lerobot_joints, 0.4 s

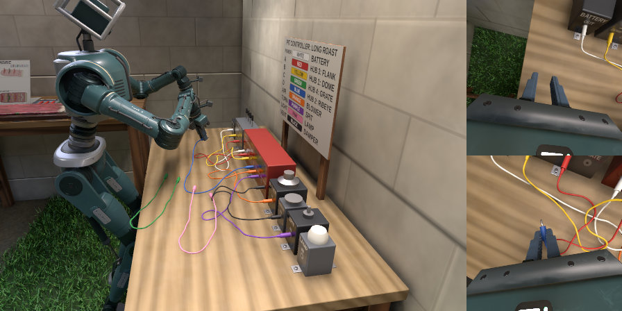R joints 62 21 -74 106 50 -83 43, 454 15 81, 32 24 -92, 59 -81 -1, 10. L joints 27 56 -20 123 53 -95 38, 450 307 131, 41 -1 -91, -1 -100 0, 26. Torso joints 401. Base. Camera 344 -1339 579, 17 90 -40, 98 -18 1
{"right_j1.pos": 61.8, "right_j2.pos": 21.1, "right_j3.pos": -74.4, "right_j4.pos": 106.3, "right_j5.pos": 50.0, "right_j6.pos": -83.5, "right_j7.pos": 42.5, "right_grip.pos": 9, "left_j1.pos": 26.6, "left_j2.pos": 55.6, "left_j3.pos": -20.2, "left_j4.pos": 123.0, "left_j5.pos": 52.8, "left_j6.pos": -95.5, "left_j7.pos": 37.7, "left_grip.pos": 23, "t1.pos": 401.4, "forward.pos": 0.0, "left.pos": 0.0, "turn_left.pos": 0.0}

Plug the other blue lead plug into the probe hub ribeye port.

{"right_j1.pos": 63.9, "right_j2.pos": 5.2, "right_j3.pos": -72.9, "right_j4.pos": 84.5, "right_j5.pos": 41.5, "right_j6.pos": -88.4, "right_j7.pos": 60.2, "right_grip.pos": 0, "left_j1.pos": 26.5, "left_j2.pos": 55.7, "left_j3.pos": -20.1, "left_j4.pos": 123.0, "left_j5.pos": 52.8, "left_j6.pos": -95.4, "left_j7.pos": 37.6, "left_grip.pos": 23, "t1.pos": 401.4, "forward.pos": 0.0, "left.pos": 0.0, "turn_left.pos": 0.0}
